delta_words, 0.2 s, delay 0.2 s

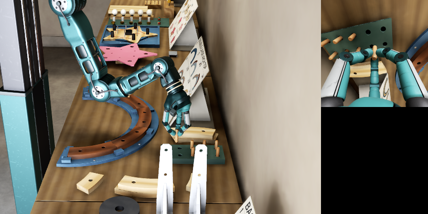R 75 837 1464, 1 100 -1, -75 1 66, 8, tips 0 -13 152, 11 6 152, -10 6 152. Base. Camera 1788, 1 45 89, 100 -2 0

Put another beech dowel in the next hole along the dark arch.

R left 46 up 2 away 108 ccw 7 tipleft 1 close 8t500504499i494496496m506496496 B500500500
